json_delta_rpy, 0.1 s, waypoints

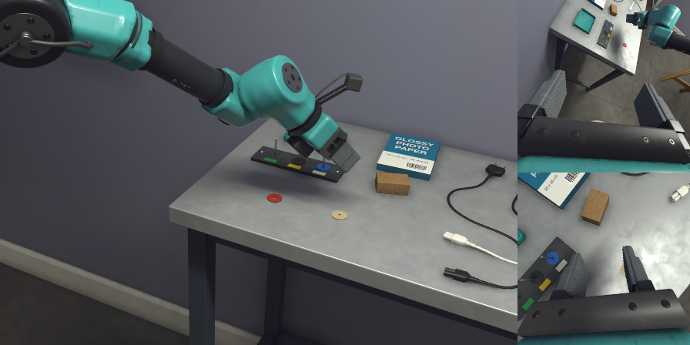R 903 -50 96, 68 13 -72, 30 -95 11, 49. L 507 351 321, 72 -46 -52, -34 -89 31, 94. Camera 658 -1006 608, 9 86 -49, 100 -8 4

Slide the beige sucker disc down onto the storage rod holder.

{"right": {"position": {"x": 8.5, "y": -30.6, "z": -6.3}, "rotation": {"roll": -0.9, "pitch": 2.8, "yaw": -4.4}}, "left": {"position": {"x": 0.1, "y": -0.1, "z": 0.0}}}
